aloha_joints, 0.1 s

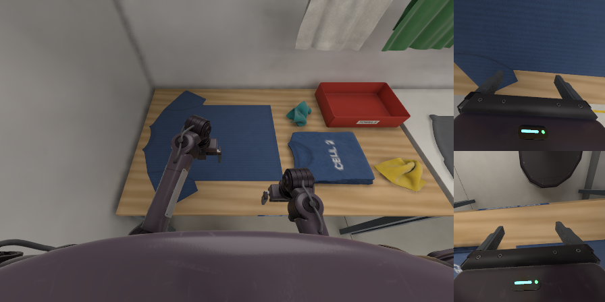R joints -26 4 -7 120 5 -94 3, 318 -199 105, 0 0 -100, 0 100 0, 110. L joints 10 -5 -14 90 -12 -101 27, 484 92 134, 0 0 -100, 0 -100 0, 110. Torso joints 908. Base. Head 0 58. Camera 123 -1 784, 53 0 -85, 0 -100 0
[0.173, -0.085, -0.242, 1.567, -0.215, -1.760, 0.464, 1.00, -0.448, 0.066, -0.123, 2.094, 0.087, -1.641, 0.053, 1.00, 0.908, 0.000, 0.000, 0.000, 0.002, 1.013]

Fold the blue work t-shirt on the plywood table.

[0.176, -0.089, -0.239, 1.583, -0.217, -1.780, 0.463, 1.00, -0.447, 0.069, -0.125, 2.111, 0.092, -1.659, 0.050, 1.00, 0.888, 0.000, 0.000, 0.000, 0.001, 1.012]
